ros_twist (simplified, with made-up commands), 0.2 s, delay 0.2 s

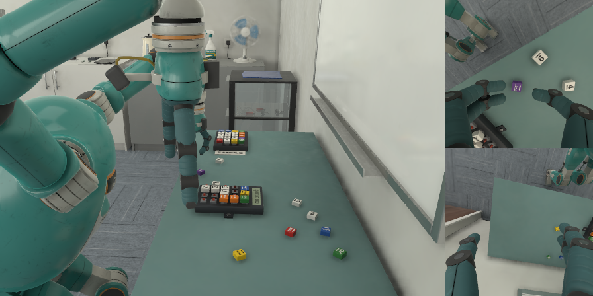R 312 -540 317, 0 1 -100, 0 100 1, 126, tips 0 -75 146, 12 74 147, -12 74 147. L 414 155 53, 1 0 -100, 73 69 0, 38, tips 0 28 130, 12 -27 130, -12 -27 131. Base. Camera 273 -996 512, 18 92 -35, 98 -19 0

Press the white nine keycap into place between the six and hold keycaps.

right_twist: {linear: {x: 0.000, y: 0.000, z: 0.000}, angular: {x: 0.00, y: 0.00, z: 0.00}}
right_gripper: {position: 0.126}
right_thumb: {thumb_x: 0.000, thumb_y: 0.000, thumb_z: 0.000}
right_index: {index_x: 0.000, index_y: 0.000, index_z: 0.000}
right_middle: {middle_x: 0.000, middle_y: 0.000, middle_z: 0.000}
left_twist: {linear: {x: 0.000, y: 0.072, z: -0.068}, angular: {x: 0.01, y: -0.01, z: 0.06}}
left_gripper: {position: 0.038}
left_thumb: {thumb_x: 0.000, thumb_y: 0.000, thumb_z: 0.000}
left_index: {index_x: 0.000, index_y: 0.000, index_z: 0.000}
left_middle: {middle_x: 0.000, middle_y: 0.000, middle_z: 0.000}
cmd_vel: {linear: {x: 0.000, y: 0.000}, angular: {z: 0.00}}
